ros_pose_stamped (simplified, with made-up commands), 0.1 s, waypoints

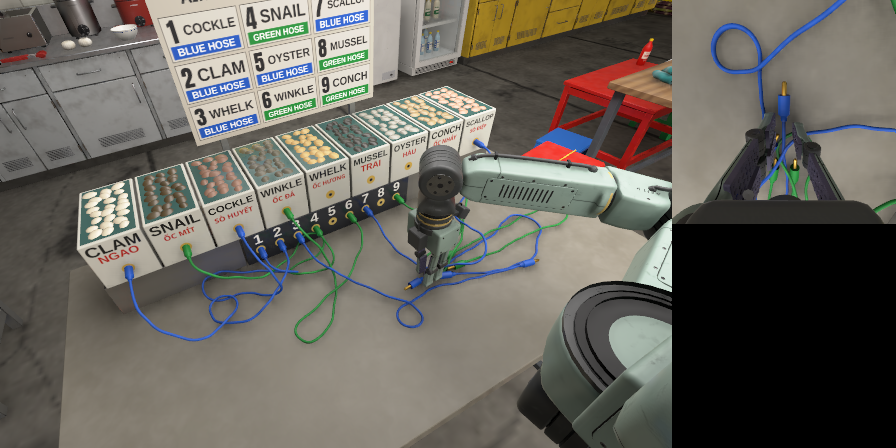R 575 -101 28, 0 -3 -100, 100 7 0, 22. Base. Camera 213 266 608, 68 -31 -67, -47 -88 -6
pose: {position: {x: 0.5747, y: -0.1011, z: 0.0280}, orientation: {x: 0.681, y: 0.732, z: -0.009, w: 0.011}}
gripper: {position: 0.0215}
base: {forward: 0.0000, left: 0.0000, turn_left: 0.000}

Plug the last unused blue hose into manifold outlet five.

pose: {position: {x: 0.5745, y: -0.0940, z: 0.0277}, orientation: {x: 0.682, y: 0.730, z: 0.033, w: -0.038}}
base: {forward: -0.0001, left: -0.0002, turn_left: 0.000}
